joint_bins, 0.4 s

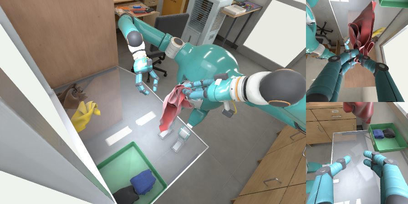R joints 121 88 -67 122 125 -52 70, 452 -74 1073, 18 72 -67, 98 -19 6, 31, tips 0 -24 146, 12 23 147, -12 23 147. L joints 148 78 -81 85 -29 81 45, 474 104 1239, 0 -74 -67, 100 -5 6, 0, tips 0 7 146, 12 -4 147, -12 -3 148. Torso joints 377. Base. Camera 814 228 1574, -50 -38 -78, -71 69 12

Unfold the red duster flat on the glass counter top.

128 128 128 128 128 128 128 62 128 128 128 128 128 128 128 128 128 128 128 128 128 128 128 128 0 128 128 128 128 128 128 128 128 128 128 128 128 128
